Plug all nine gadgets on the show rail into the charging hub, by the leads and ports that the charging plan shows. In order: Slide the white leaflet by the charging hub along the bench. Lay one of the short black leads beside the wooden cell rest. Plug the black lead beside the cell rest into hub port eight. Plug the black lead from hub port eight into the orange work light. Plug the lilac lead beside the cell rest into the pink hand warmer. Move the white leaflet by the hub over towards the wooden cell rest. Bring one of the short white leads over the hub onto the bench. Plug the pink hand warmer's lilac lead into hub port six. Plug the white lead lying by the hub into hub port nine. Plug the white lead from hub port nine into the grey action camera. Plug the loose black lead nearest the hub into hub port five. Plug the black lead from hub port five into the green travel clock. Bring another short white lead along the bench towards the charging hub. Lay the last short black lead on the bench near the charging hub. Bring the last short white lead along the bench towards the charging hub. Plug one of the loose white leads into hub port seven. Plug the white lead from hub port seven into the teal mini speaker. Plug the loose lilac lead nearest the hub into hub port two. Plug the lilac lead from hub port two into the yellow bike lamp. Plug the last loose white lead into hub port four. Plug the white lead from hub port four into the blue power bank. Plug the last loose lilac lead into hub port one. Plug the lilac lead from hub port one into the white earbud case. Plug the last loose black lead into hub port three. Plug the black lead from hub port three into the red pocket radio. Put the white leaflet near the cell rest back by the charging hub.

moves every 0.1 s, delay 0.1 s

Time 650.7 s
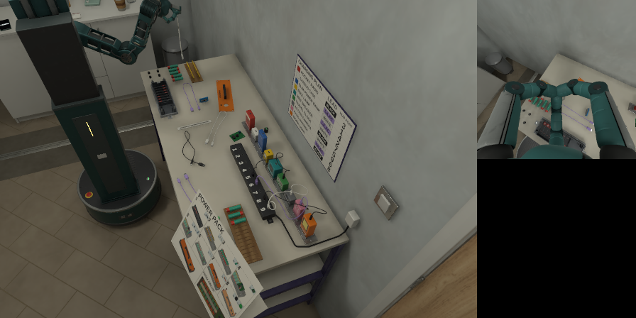C549 R422711671550564558544539419000t500495636i506504636m493504636e365737623

R498500506 B493500500
R497500507 B493500500
R497500507 B492500500
R497500507 B492500500
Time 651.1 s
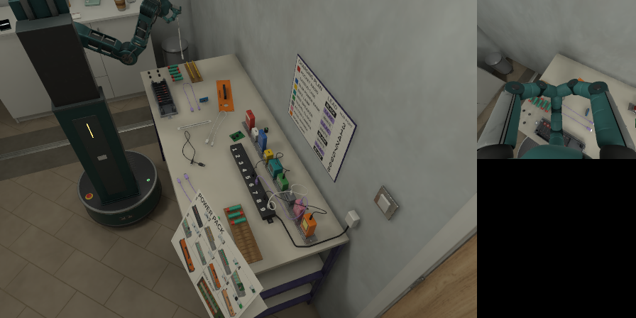C549 R422711671550564558544539419000t500495636i506504636m493504636e366737622

R497500508 B491500500
R496499509 B491500500
R496499509 B490500500
R496500509 B490500500
